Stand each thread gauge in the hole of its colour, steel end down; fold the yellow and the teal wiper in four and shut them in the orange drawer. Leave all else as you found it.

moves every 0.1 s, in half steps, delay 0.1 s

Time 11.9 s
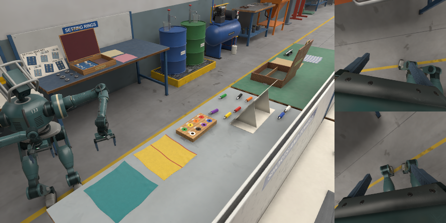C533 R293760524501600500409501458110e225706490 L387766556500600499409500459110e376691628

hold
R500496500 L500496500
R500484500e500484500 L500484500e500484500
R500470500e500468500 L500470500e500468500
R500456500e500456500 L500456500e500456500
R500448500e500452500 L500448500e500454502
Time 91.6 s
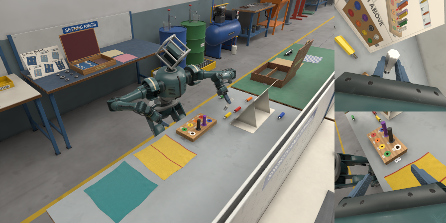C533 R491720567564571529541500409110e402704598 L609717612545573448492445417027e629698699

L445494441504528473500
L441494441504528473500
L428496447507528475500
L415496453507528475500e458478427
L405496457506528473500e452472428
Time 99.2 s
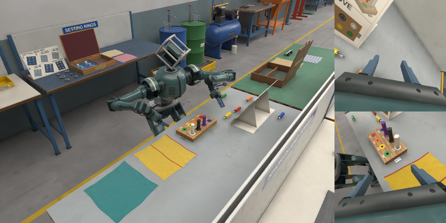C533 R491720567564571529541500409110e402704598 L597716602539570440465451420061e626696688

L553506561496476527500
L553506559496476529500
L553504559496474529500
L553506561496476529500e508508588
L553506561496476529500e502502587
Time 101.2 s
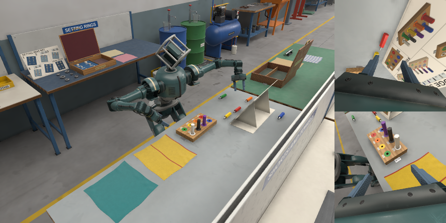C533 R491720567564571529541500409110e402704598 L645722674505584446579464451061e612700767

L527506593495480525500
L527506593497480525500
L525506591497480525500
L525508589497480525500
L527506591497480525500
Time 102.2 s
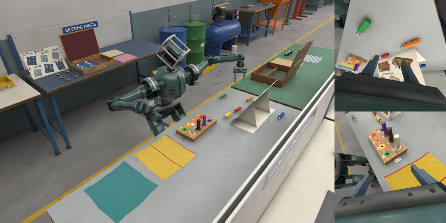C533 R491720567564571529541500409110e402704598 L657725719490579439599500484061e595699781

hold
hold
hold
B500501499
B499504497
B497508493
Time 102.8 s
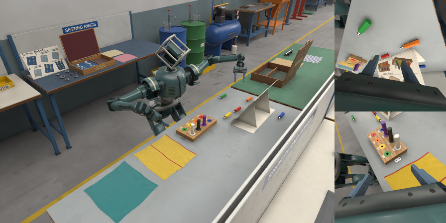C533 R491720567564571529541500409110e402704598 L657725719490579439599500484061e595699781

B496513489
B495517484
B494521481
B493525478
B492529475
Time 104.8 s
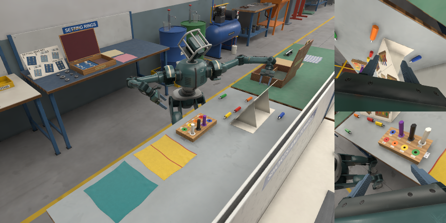C533 R494720622571571502503500400110e422704684 L705725698467579448585500447061e671699779

B494520482
B495516485
B497512489
L500500500 B498508493
hold
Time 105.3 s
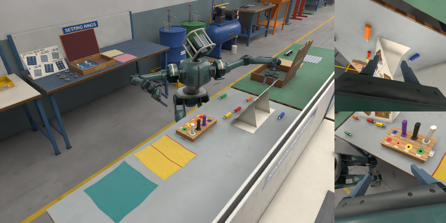C533 R496720630571571498497500400110e429704697 L711725694464579450582500442061e682699776

hold
hold
hold
hold
L517510475498498502500
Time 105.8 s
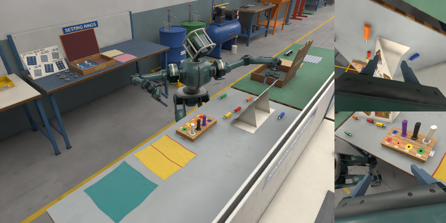C533 R496720630571571498497500400110e429704698 L712725694464579450581500442061e683699776

L531520449496498503500
L539528434496498503500
L540526436496496503500
L538526438494496503500
L538526436494496503500
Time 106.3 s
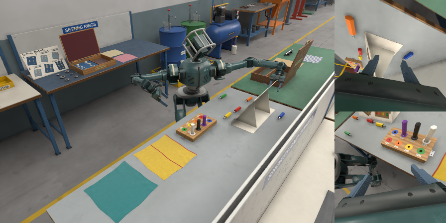C533 R496720630571571498497500400110e429704698 L720730681463576447583500444061e689700765

L540526436494496503500
L540526436496496503500
L540526438496496503500
L536524440496496503500
L523514462496498501500
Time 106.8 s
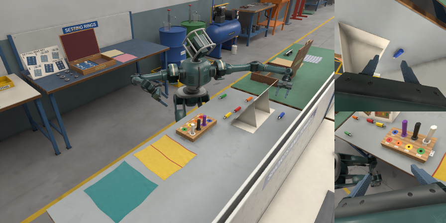C533 R496720630571571498497500400110e429704698 L731737664463573442584501446061e694702747

hold
L502498500
hold
L499504494
L492514473
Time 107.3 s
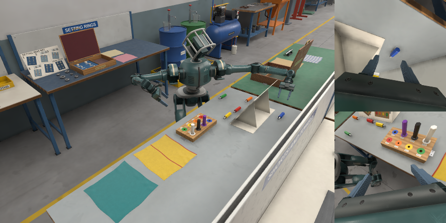C533 R496720630571571498497500400110e429704698 L733738661463572441585500447061e695703740

L482526446
L478534430
L478536428
L478534430
L478534430
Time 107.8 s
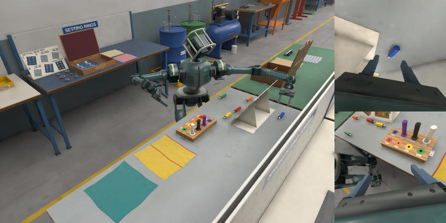C533 R496720630571571498497500400110e429704698 L728745646463572441585500447061e695706731

L478534430
L479532434
L486520458
hold
hold
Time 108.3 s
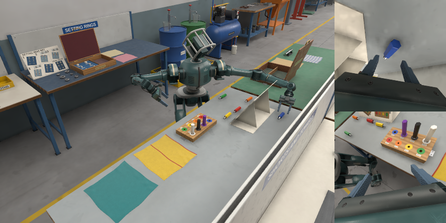C533 R496720630571571498497500400110e429704698 L724752631463572441585500447061e692709718

hold
L501516504
L501534506e502504500
L501542508500502500500
L499538506
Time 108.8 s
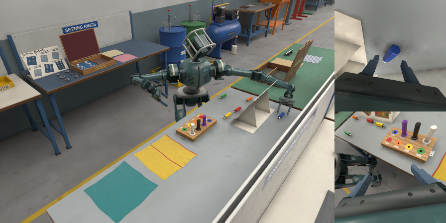C533 R496720630571571498497500400110e429704698 L724756632463572441585500447061e692710718

L499526504
hold
hold
hold
L500500500500500500460
L500500500500500500460
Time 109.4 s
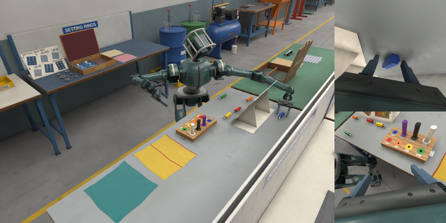C533 R496720630571571498497500400110e429704698 L724760633462572442584500446061e692711718

L500500500500500500460
L500500500500500500460
L500500500500500500463
hold
hold
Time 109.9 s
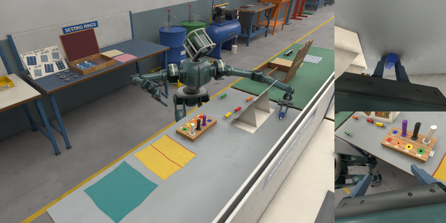C533 R496720630571571498497500400110e429704698 L724760633462572441584500446027e692711718

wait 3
L500484500
L500468500
L500454500
L503454504
L517460532
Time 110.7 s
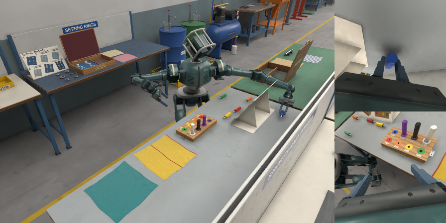C533 R496720630571571498497500400110e429704698 L724755633463572442584500446027e693710719

L529466563
L538468582
L538470582
L537470580
L535470580
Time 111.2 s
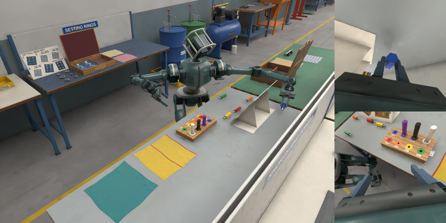C533 R496720630571571498497500400110e429704698 L731746648463572442584500446027e694706729

L521474580500494500500
L506478576502486500500
L494480575504482499500
L492480576504480499500e484480601
L494480575502480498500e481488594
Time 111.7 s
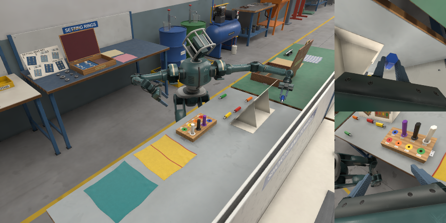C533 R496720630571571498497500400110e429704698 L735740668468573440588500453027e694702748

L492478574502484500500e475490582
L475476566502492500500
L456472559
L445468556502502500500
L445468556502504500500
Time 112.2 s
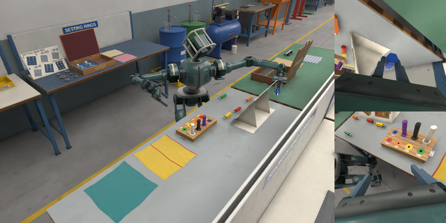C533 R496720630571571498497500400110e429703698 L729735686476575438593500463027e686698771

L445470556502506500500
L445470554502506500500
L445468554502504500500
L449470552502504500500
L466480533
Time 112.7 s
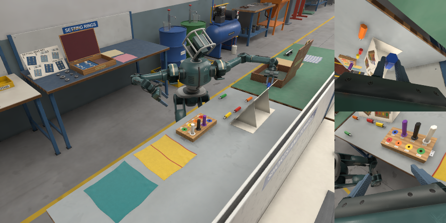C533 R496720630571571498497500400110e429703698 L714727701475576440592500460027e676695786

hold
L500500500
hold
hold
B500497502
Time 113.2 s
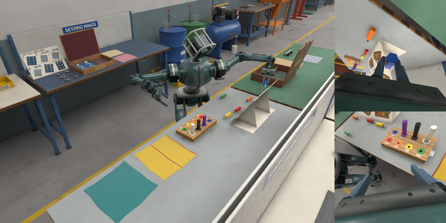C533 R496720630571571498497500400110e429703698 L710724705474577441591500459027e672694790

B501493506
B503488511
B504484516
B504480520
B505476524
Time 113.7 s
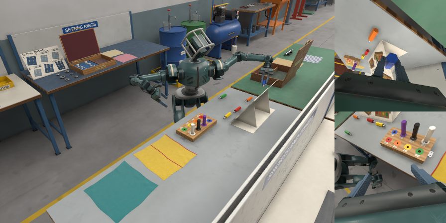C533 R495720627571571500500500400110e426703693 L707725708475576440592500462027e667694791

B506471527
B507468530
B507466532
B508464534
L500500500 B508463536
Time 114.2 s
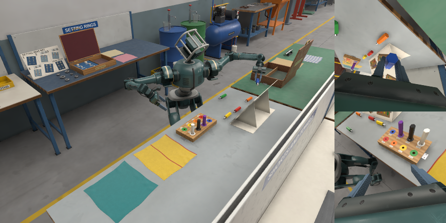C533 R492720616570571507510500400110e417703674 L695724717482576438596500471027e647694796

B509461538
B509461538
B509461537
B508463536
B507464535
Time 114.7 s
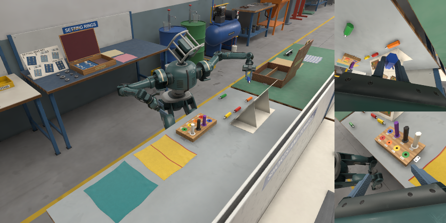C533 R491720600569571517523500403110e409703647 L678724727490576436599500484027e619694800

B507466533
B507469530
B506472526
B505476523
B504480520
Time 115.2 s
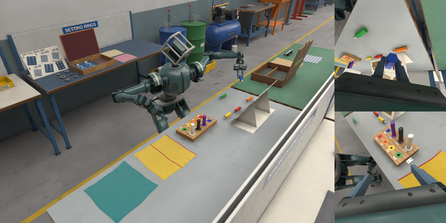C533 R491720586566571524534500406110e404703624 L662724735497577436600500496027e596694800

B503484516
B502488511
B501493506
hold
hold
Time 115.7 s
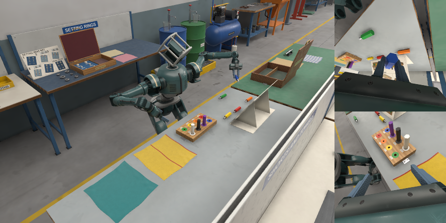C533 R491720580565571528539500408110e403703614 L655724737501577436600500501027e585694799

hold
hold
hold
R500494500e500494500 L500492500e500494500
R500480500e500480500 L500480500e500480500
R500464500e500464500 L500464500e500464500
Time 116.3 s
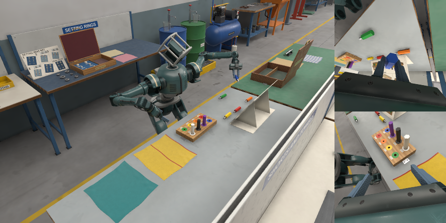C533 R492720580565571528539500408110e403703614 L655724737501577436600500501027e585694799

R500450500e502456498 L500450500e500454500
R500446500e502454498 L500444500e500452500
R500448500e502454498 L500446500e500452500
R500452500e500454500 L500450500e500454500
R500454500e500454500 L500454500e500454500
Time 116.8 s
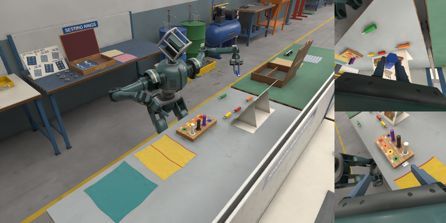C533 R492708580565571528539500408110e403693613 L655712737501577436600500501027e585683799

R500456500e500454500 L500456500e500456500
R500456500e500454500 L498456500e500456500
R500464500e498454502 L498462500e498458500
R500478500e497464505 L500476500e498468500
hold
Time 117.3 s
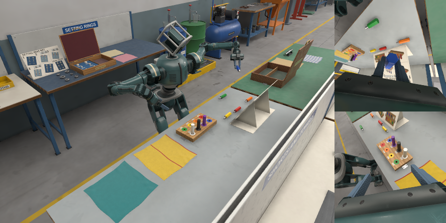C533 R492696580565571528539500408110e403681613 L655701737501577436600500501027e585671799

hold
hold
hold
hold
L491506461501510492500
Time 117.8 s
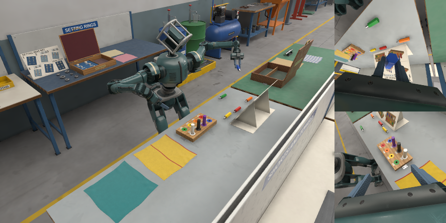C533 R492695580565571528539500408110e403678614 L655700737501577436600500501027e585669799

L483514420503520481500
L479516396505526477500
L480514400503526477500
L480516402503526477500
L480516402503524475500
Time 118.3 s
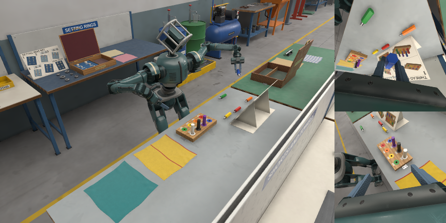C533 R492695580565571528539500408110e403678614 L651703716502579438597484482027e591670796

L480516400503524475500
L478516400503526477500
L480516400503526477500
L480516400503524477500
L480514400503524477500
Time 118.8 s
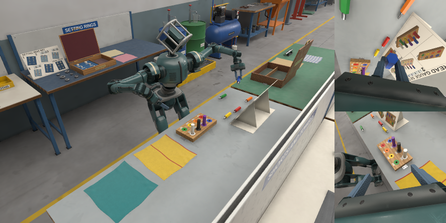C533 R492695580565571528539500408110e403678614 L646708690505580441585465460027e604670788

L480514402503524477500
L480516400503526477500
L479516404503526477500
L471512425503526475500
L465510452503526475500
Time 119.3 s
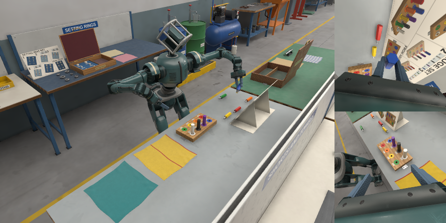C533 R492695580565571528539500408110e403678614 L641712664508581442565452442027e621675771

L461510465505526475500
L461510465505526477500
L461508463503526475500
L461508465503526475500
L461510465505526477500e520508457
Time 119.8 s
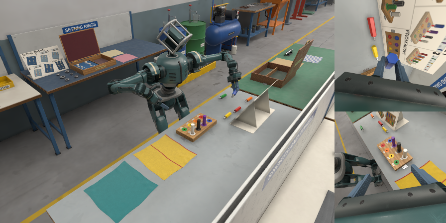C533 R492695580565571528539500408110e403678614 L632715654514581443538442427027e627679761

L461510463505526477500
L461508463503528475500
R498500500 L459510465503528475500
L459510465505526477500
L461510463505526477500
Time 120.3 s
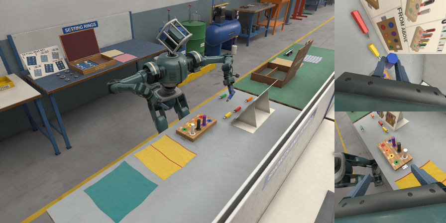C533 R491695581565571528539500408110e403678614 L621717645517580443506441420027e632683749

L462508461505526475500
L461508463503526475500
L459508463503526475500
L461510465505528475500
L461510463505528475500
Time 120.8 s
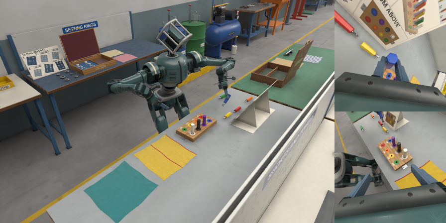C533 R491695580565571528539500408110e403678614 L611720635521578442474447419027e634687734

L461510463505526477500e497504438
L459508463503526477500e496502440
L461508463503526475500e494504442
L461510463505526475500e492506441
L461508465505526475500e490504443
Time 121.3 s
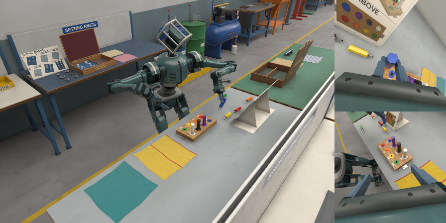C533 R491695580565571528539500408110e403678614 L601723625524576440445459427027e634689718

L462506473503526477500e489500453
L463506483503524479500
L464506489503524479500
L462506489503524479500
L462506489503524479500
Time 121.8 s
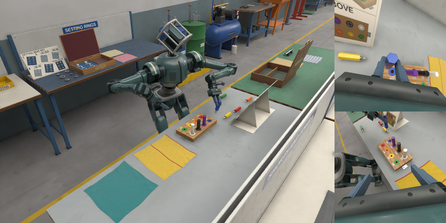C533 R491695580565571528539500408110e403678614 L592725619526573437423476441027e632689706

L462506489503522479500
L464506489503522477500
L464506489505524477500
L462506487505524479500
L464506489503522481500
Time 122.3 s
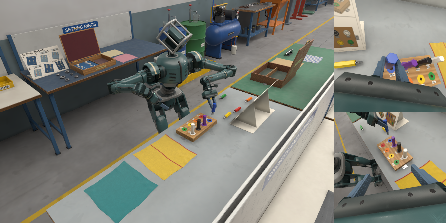C533 R491695580565571528539500408110e403678614 L582727616526571434410495458027e628689697

L474514489502514488500e486498474
L484522490e489504481
L493516493
hold
hold
